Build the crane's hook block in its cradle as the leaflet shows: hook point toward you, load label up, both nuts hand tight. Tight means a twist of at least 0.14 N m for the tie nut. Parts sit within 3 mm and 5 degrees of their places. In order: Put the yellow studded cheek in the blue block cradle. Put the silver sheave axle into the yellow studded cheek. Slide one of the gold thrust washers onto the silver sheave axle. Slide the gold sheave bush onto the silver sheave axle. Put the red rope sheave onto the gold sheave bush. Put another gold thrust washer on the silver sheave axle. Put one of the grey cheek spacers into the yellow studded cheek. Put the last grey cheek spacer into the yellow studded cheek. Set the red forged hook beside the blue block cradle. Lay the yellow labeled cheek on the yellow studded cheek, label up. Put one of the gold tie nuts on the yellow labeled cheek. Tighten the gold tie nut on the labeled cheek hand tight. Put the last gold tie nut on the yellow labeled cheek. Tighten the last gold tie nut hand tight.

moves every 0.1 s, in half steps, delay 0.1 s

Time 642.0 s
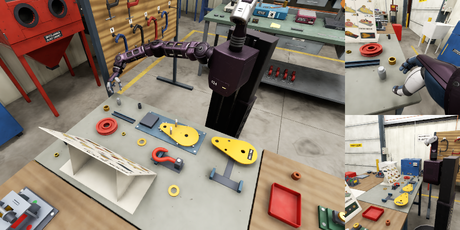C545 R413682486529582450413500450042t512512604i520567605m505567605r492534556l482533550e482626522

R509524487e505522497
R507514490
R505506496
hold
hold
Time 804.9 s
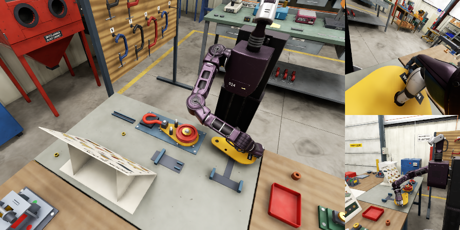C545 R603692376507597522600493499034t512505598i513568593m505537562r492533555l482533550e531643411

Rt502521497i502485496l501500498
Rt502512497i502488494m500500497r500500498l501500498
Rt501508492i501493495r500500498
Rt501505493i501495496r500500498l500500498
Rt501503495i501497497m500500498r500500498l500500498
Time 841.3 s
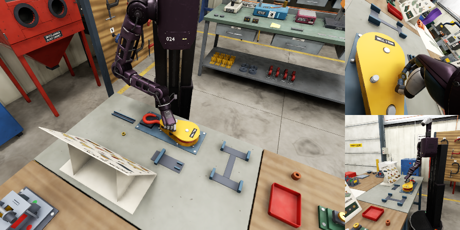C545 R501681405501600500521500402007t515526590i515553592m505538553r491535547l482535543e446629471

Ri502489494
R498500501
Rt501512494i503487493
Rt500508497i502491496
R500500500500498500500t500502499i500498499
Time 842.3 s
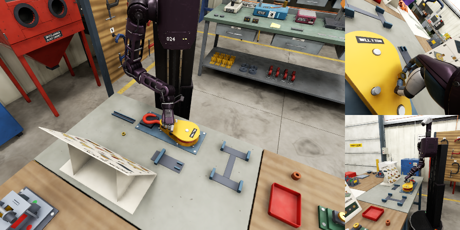C545 R501681405500600500524500403014t515521591i514558592m505538553r492536547l482535543e442629469

R503500497500380500500m500500505e383444367
R501500497502376499500t499499500m500500505r500499506l500498505
R502500499502374499500m500500505r500500503l500500503
R502500499502378499500m500499504r500500502l500500502
R499500498502388499500m500499503r500500502l500500501
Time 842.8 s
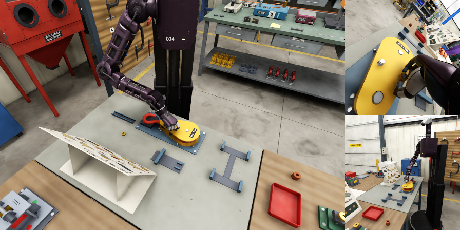C545 R502681405500600499594500465016t514520591i514559592m505537560r492535552l482534548e423611431

R497498497503394501500m500500502l500500501e530428369
R498498496503394501500l500500501
R503498501502388499500r500500501
R505496502502384499500r500499502l501499501
R506496504502378499500l501499501
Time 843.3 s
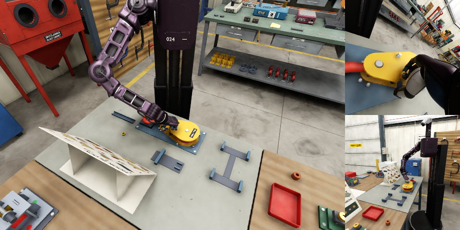C545 R501682405500600499581501558016t514520591i514559592m505537562r492534554l482534549e435601408

R505498502503376501500
R505498502501374502500e607486450
R503498501501406502500e584476459
R502498499501454502500
R501498502501486502500
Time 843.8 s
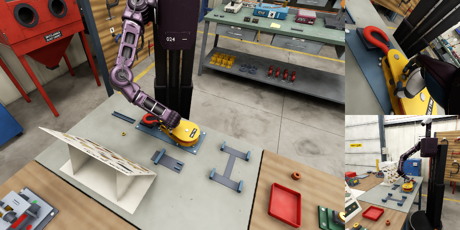C545 R502681405501600500501500600016t514520591i514559592m505537562r492534556l482533550e455598398

hold
Rt500501500i500498500
R503500501500496500500t500505500i500495500
R503500501500490500500i501495500e513492494
R503500503500490500500i501495500e514488491
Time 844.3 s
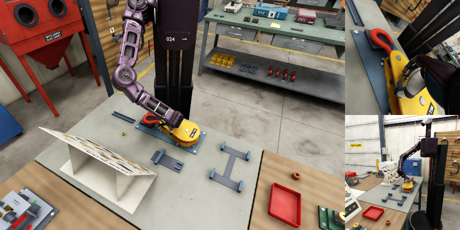C545 R501681405501600500497500600011t514522591i514556592m505537562r492534556l482533550e456598398

Re509488491
R501500502498504501500t501503498i501494497r500500499
R501500502498510501500t502514493i503486491m500500498r500500498l500500498
R501500502500538500500t503522487i505479484m500500497r500500497
R500500500500574500500t503522487l501500498
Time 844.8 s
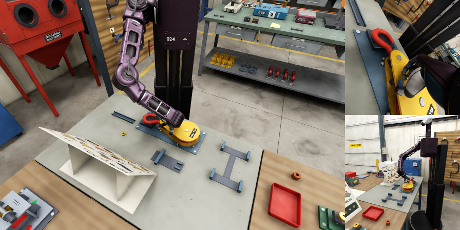C545 R502681405500600500499500600007t515525590i518552591m505537561r492534554l482533549e455597397

R500500500500600500500t503522487i502479485m500500497r500500498l501500498
R500498500500610500500t502519490i504480488r500500498
R499498498500612500500t501517491i504481489m500500497r500500498l500500498
R499500498500612500500t500515492i503483490r500500498l500500498e422492536
R497500499498606501500t500512493i503485492m500500497r500500498e433494536
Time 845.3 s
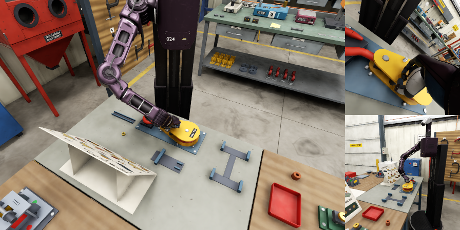C545 R502681405500600500578500563006t516526591i515552592m505537557r492533551l483533546e434598406

R501498502500600500500t500509495i502488494r500500498l500501498e436522563
R503498501501598497500t501506497i500491496m500500498r500501498e439556606
R501498502499600498500t502506498i500493497m500501498
R501498502498606501500t502505498i500494497r499501499l500501499
R500498500498610501500t502504498i501494497r499501499
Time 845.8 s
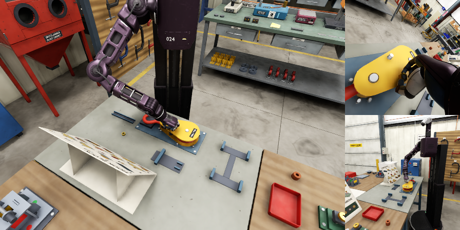C545 R502681405500600501595500470007t513525591i515552592m505538553r492534548l482534543e423611431

R499500498498610501500i501494497
R497500499496614502500r500501499l500501500
R497500499496614502500r500501499
R496500502496614502500t501506497i502492496
R496500502499600503500e606536590
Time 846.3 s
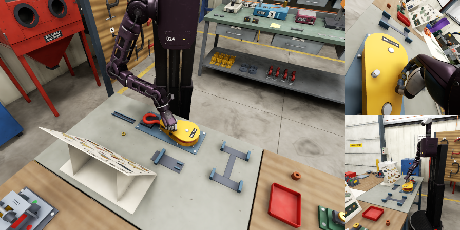C545 R502681405501600501538500407007t515525590i515552592m505538553r492536547l482535543e440628465

R496500502499560503500r500501500
R496500502499524503500i501491495
Rt501506497
Rt501507497
Rt500504498i501494497
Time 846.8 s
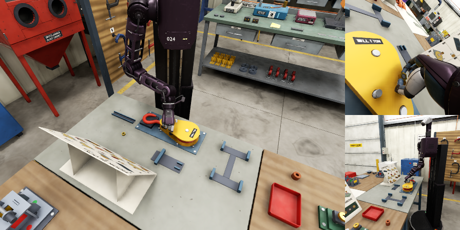C545 R501682405500600500502500400007t515525590i515552592m505538553r492536547l482535543e448630471

R499498503500498500500t499501500i500498500
R499498503500494500500t499498500i500501500
R498500501500492500500t500496500i500503500
R498500501501478502500t500494500i500506499m500500501r500499501l500500501
R502500499498436501500t500497500i499506499m500499504r500498503l500498502
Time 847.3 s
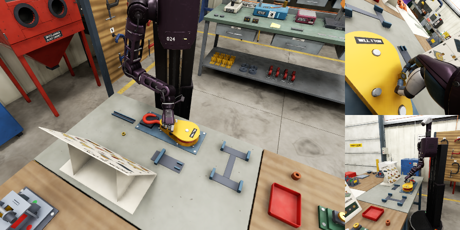C545 R501681405500600500506500400012t515522590i515555592m505538553r492536547l482535543e445629470

R504500498500398500500m500500505r500497504l501497503e390460406
R501502497500380500500i499501500m500500505r500499505l500499503
R501500497502376499500m500500505l500500503
R502500499502378499500i500499500m500499504r500501503l500499502
R503498501502382499500i500499500r500500502l501499502
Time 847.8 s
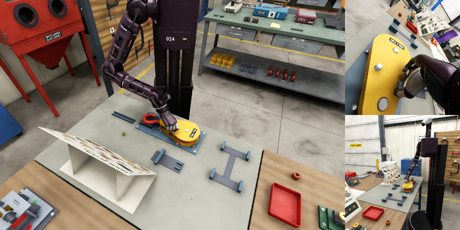C545 R502682405499600499589500454016t514520590i514560592m505537561r492534553l482533548e423615439

R500498500502392499500
R498498496502400499500m500500501r500500501l500500501
R497500495501402502500r500500501
R500500496501396502500l500500501
R503498503503392501500
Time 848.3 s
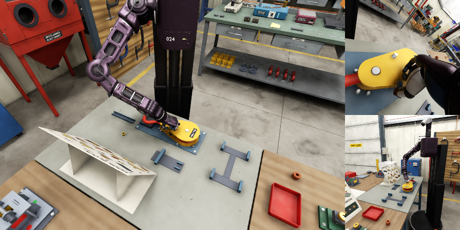C545 R501682405499600498594501534015t514520590i514559592m505537562r492534555l482532549e431599409

R506496504502382499500
R505496502502378499500
R505498502503374501500
R503498503501388502500e593494468
R503498501501432502500
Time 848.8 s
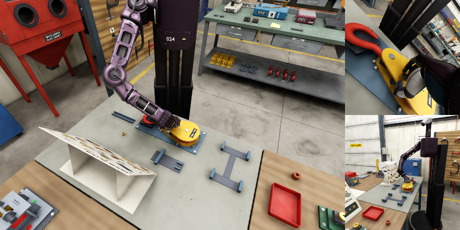C545 R502682405501600500509500600015t514520590i514559592m505537562r492534556l482532550e452599399

hold
hold
hold
hold
Rt500505500i500495500
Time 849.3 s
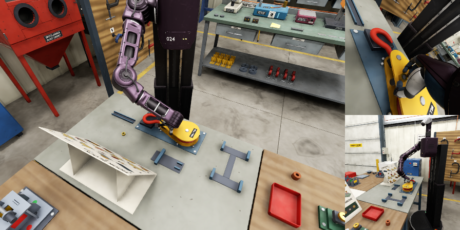C545 R501681405501600500499500600015t514520590i514559592m505537562r492534556l482532550e455599398

R503500503500504500500
Ri501495500
R501498502500506500500t500500501i500498500
R501498502498508501500t500504498i501494497m500500499r500500499l500501499
R503500501498518501500t502514493i503485491m500500497r500500497l500501498
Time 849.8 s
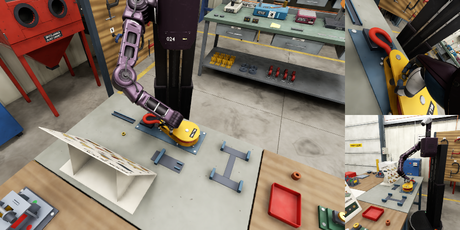C545 R501681405500600500502500600009t514524591i515553592m505537562r492534555l482532550e454599399

R503500501500556500500t503523486i505479485l501500498
R502500499500596500500m500500497r500500498l501500498e420504528
R500500500500618500500t502523486i505478485m500500497r500500498l501500498
R500500500500622500500t502522487i505479486r500500498e408498540
R500502500500618500500t501520488i504480487m500500497r500500498l500500498
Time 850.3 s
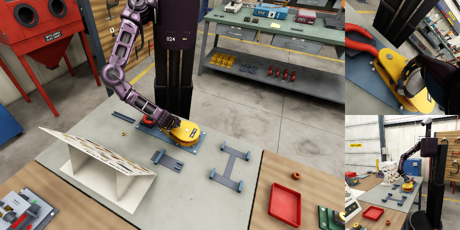C545 R502681405500600500565500576006t515526590i515553591m506537558r492534552l483533547e437599406

R501502502500614500500t501517491i504482490r500500498e425512561
R501500502501612497500t500514492i503484491m500500498r500500498l500500498e433548602
R501502502501610497500t500512494i502486493m500500498r500500498e449570632
R501502502500610500500t500511494i502488493r500501498l500501499
R501500502498616501500t500510495i502489494m500501498l500501499
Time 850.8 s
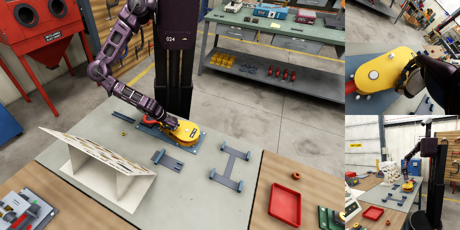C545 R502681405500600501599500486007t515525591i515552592m506537554r492534549l482533544e423611431

R500500500498622501500t501509496i502490495
R500500500498626501500r499501499l500501499
R498500501499626503500i502489495
R498500501499626503500t501510495i502489494
R496502502499600503500e615530590
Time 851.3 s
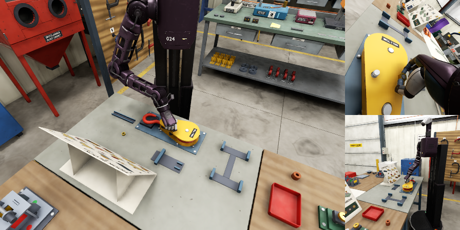C545 R501681405501600500535500406007t515525591i515552592m506538553r491535547l482535543e443628469

R497502503499552503500
R497502503499516503500t500509496i502490495r500501500
hold
hold
R499500503501498502500t500505498i501494497
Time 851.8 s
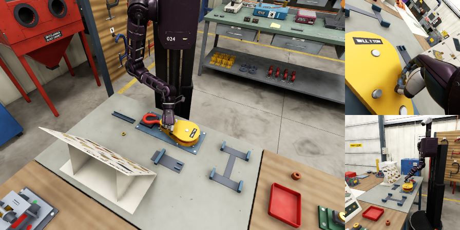C545 R501681405500600499502499400007t516525590i515552592m506538553r491536547l482535543e451630474

R499500503503496501500t499500500i499500500r500499500
R499500503502492499500t500498500i500502500
R500500500500484500500t499495501i499504500
R502502499500444500500t499494501i499506500m500499502r500500501l500500501
R504502498500402500500t499497500i499505499m500499506r500499503l500499504
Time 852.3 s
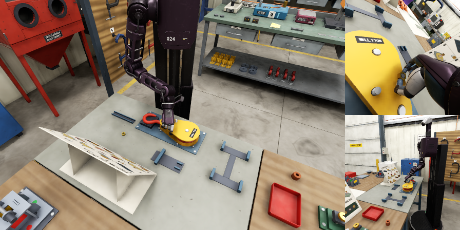C545 R501681405500600500511500401012t515522591i514556592m506538553r491535547l482535543e445629471

R502500499500380500500i500502499m500498506
R502500499502376499500m500500505r500499505l501498503
R502500499502374499500m500500504l501499503
R502500499502378499500r500500504l501499502
R499500498502384499500r500500502
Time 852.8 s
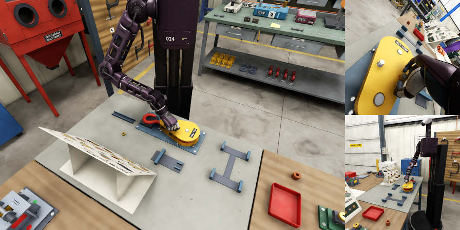C545 R502682405500600499592500461015t514520591i514559591m506536561r492534553l482533548e423613434

R497500497503392501500r500500502l500500501
R498498496501392502500m500500501
R502498499500388500500l500500501
R505498502502382499500
R504498505503376501500
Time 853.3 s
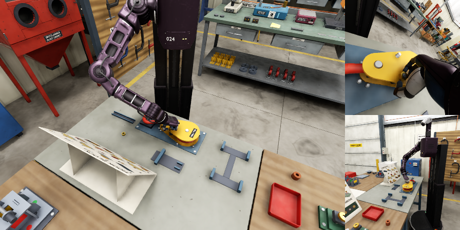C545 R501682405500600498583501555015t514520591i514559591m506536562r492534556l482532550e434602409

R504498505503374501500
R505498502503374501500e606484449
R503498501501402502500e590472452
R502498499501448502500
hold
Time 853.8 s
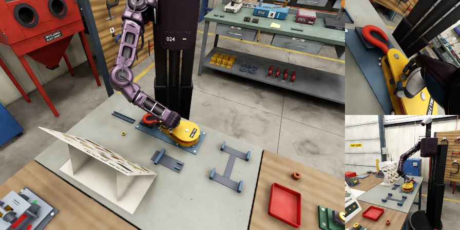C545 R502682405501600500501500600015t514520591i514559591m506536562r492534556l482532550e455598398

hold
hold
hold
hold
hold
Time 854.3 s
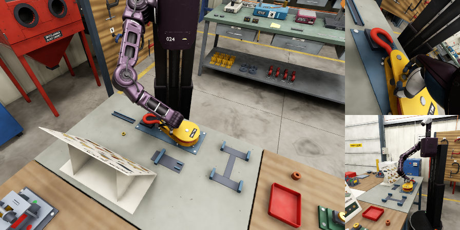C545 R501682405500600500498500600015t514520591i514559591m506536562r492534556l482532550e456598398

R503500503
hold
hold
hold
R503498501500508500500t500505500i500495500
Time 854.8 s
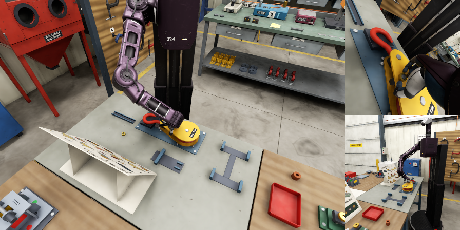C545 R502682405500600500498500600015t514520591i514559591m506536562r492534556l482532550e456598398

R503498501500514500500
R501498502500512500500i500495500
R499500503498508501500t500500499i500498500
R501500502498508501500t500504497i501495497m500500499r500500499
R501500502500518500500t502514493i503487492m500500498r500500497l500501498
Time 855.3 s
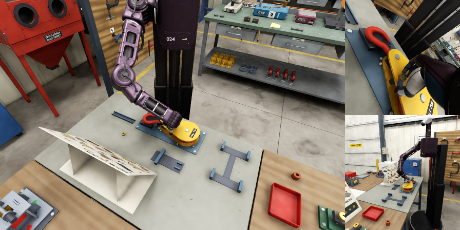C545 R502682405500600500508500600008t514524590i515553591m506536562r492534556l482532550e453599399

R503500501500556500500t503523487i504480486m500500497l501500498
R500500500500596500500t503524486i504479485m500500497l501500498e423500525
R498500501500616500500t503525485i504477484m500500497r500500498l501500498
R498500501500620500500i504477485m500500497r500500498
R498500501500612500500t503522486i504478486r500500498l500500498e425494537
